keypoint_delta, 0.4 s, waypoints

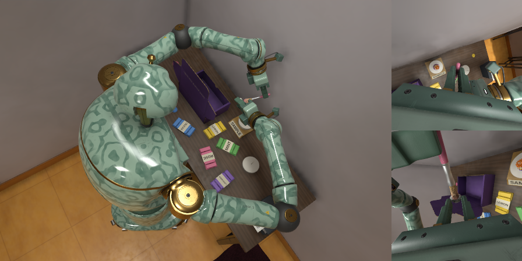R 254 943 546, -35 48 80, 46 84 -30, 23. L 348 890 562, 45 84 -30, -3 -32 -95, 8. Base. Camera 1200, 7 91 40, 100 -8 0

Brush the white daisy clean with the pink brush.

R501500500501505498496495502 L518492504500502504499499496 B500500500
